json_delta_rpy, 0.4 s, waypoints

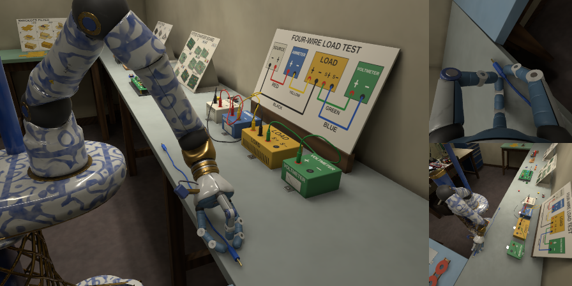R 364 -410 15, -1 -80 -59, 0 59 -80, 14, tips 0 -14 128, 15 5 145, -15 5 146. Base. Camera 137 -855 474, 36 83 -43, 92 -40 0

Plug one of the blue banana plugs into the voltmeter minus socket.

{"arm": {"position": {"x": 0.2, "y": -0.6, "z": -5.1}, "rotation": {"roll": 0.1, "pitch": 0.0, "yaw": 0.0}, "grip": 0.08, "thumb": {"thumb_x": 0.0, "thumb_y": -20.1, "thumb_z": 7.8}, "index": {"index_x": -11.4, "index_y": -3.1, "index_z": -12.6}, "middle": {"middle_x": 11.8, "middle_y": -2.9, "middle_z": -12.9}}, "base": {"forward": 0.1, "left": -0.1, "turn_left": 0.0}}
